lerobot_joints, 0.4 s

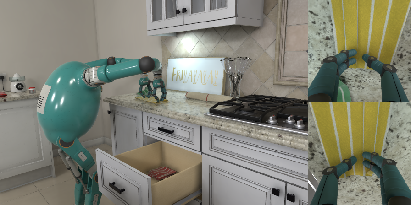R joints 104 85 -78 109 -83 82 -130, 491 -301 933, 6 -1 -100, 100 -4 6, 13, tips 0 -15 145, 12 15 146, -12 15 147. L joints 123 22 -86 71 -78 81 -112, 510 -104 932, 6 -2 -100, -99 11 -7, 13, tips 0 15 145, 12 -15 146, -12 -15 146. Torso joints 422. Base. Camera -569 -1666 1242, 58 79 -19, 80 -60 -3
{"right_j1.pos": 103.8, "right_j2.pos": 84.6, "right_j3.pos": -78.1, "right_j4.pos": 108.6, "right_j5.pos": -82.8, "right_j6.pos": 82.2, "right_j7.pos": -130.2, "right_grip.pos": 10, "right_thumb_x.pos": 0.0, "right_thumb_y.pos": -15.4, "right_thumb_z.pos": 145.2, "right_index_x.pos": 11.5, "right_index_y.pos": 14.8, "right_index_z.pos": 146.5, "right_middle_x.pos": -11.5, "right_middle_y.pos": 14.6, "right_middle_z.pos": 146.6, "left_j1.pos": 123.3, "left_j2.pos": 21.7, "left_j3.pos": -86.3, "left_j4.pos": 70.9, "left_j5.pos": -78.2, "left_j6.pos": 81.0, "left_j7.pos": -112.4, "left_grip.pos": 10, "left_thumb_x.pos": 0.0, "left_thumb_y.pos": 15.2, "left_thumb_z.pos": 145.2, "left_index_x.pos": 11.5, "left_index_y.pos": -14.9, "left_index_z.pos": 146.4, "left_middle_x.pos": -11.5, "left_middle_y.pos": -15.2, "left_middle_z.pos": 146.4, "t1.pos": 421.6, "forward.pos": 0.0, "left.pos": 0.0, "turn_left.pos": 0.0}

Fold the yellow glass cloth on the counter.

{"right_j1.pos": 103.8, "right_j2.pos": 83.8, "right_j3.pos": -78.2, "right_j4.pos": 107.4, "right_j5.pos": -82.7, "right_j6.pos": 82.7, "right_j7.pos": -130.7, "right_grip.pos": 34, "right_thumb_x.pos": 0.0, "right_thumb_y.pos": -37.2, "right_thumb_z.pos": 145.2, "right_index_x.pos": 11.5, "right_index_y.pos": 31.8, "right_index_z.pos": 146.5, "right_middle_x.pos": -11.5, "right_middle_y.pos": 31.7, "right_middle_z.pos": 146.6, "left_j1.pos": 123.1, "left_j2.pos": 21.2, "left_j3.pos": -86.3, "left_j4.pos": 69.5, "left_j5.pos": -77.8, "left_j6.pos": 81.5, "left_j7.pos": -113.3, "left_grip.pos": 36, "left_thumb_x.pos": 0.0, "left_thumb_y.pos": 37.1, "left_thumb_z.pos": 145.2, "left_index_x.pos": 11.5, "left_index_y.pos": -35.1, "left_index_z.pos": 146.5, "left_middle_x.pos": -11.5, "left_middle_y.pos": -35.3, "left_middle_z.pos": 146.4, "t1.pos": 421.1, "forward.pos": -0.1, "left.pos": -0.1, "turn_left.pos": 0.0}
